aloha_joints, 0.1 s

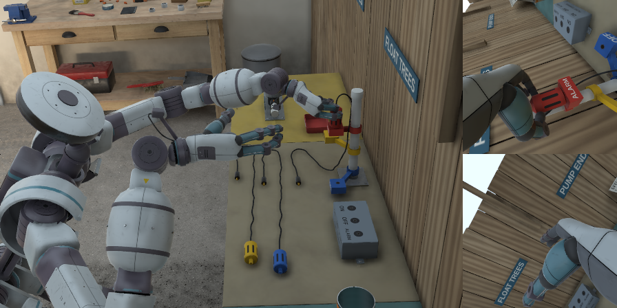R joints 103 62 -20 132 47 -74 139, 668 -255 582, 70 72 3, 72 -69 -6, 119, tips 21 -14 152, 30 130 154, 6 130 155. L joints 113 53 -61 84 86 -33 -84, 1014 317 291, 94 12 -32, -13 99 0, 20, tips 24 -31 134, 25 -86 135, 9 -56 79. Torso joints 299. Base. Camera 598 -1403 1211, 1 85 -53, 100 -6 -7
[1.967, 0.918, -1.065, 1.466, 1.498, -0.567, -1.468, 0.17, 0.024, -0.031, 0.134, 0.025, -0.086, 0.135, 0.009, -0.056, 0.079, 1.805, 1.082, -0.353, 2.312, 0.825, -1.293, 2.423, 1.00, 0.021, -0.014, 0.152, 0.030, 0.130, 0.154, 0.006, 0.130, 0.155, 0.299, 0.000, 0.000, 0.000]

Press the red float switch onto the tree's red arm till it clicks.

[1.967, 0.921, -1.065, 1.471, 1.494, -0.567, -1.463, 0.16, 0.024, -0.030, 0.133, 0.025, -0.085, 0.135, 0.009, -0.056, 0.079, 1.805, 1.082, -0.353, 2.313, 0.825, -1.293, 2.423, 1.00, 0.021, -0.014, 0.152, 0.030, 0.130, 0.154, 0.006, 0.130, 0.155, 0.299, 0.000, 0.000, 0.000]
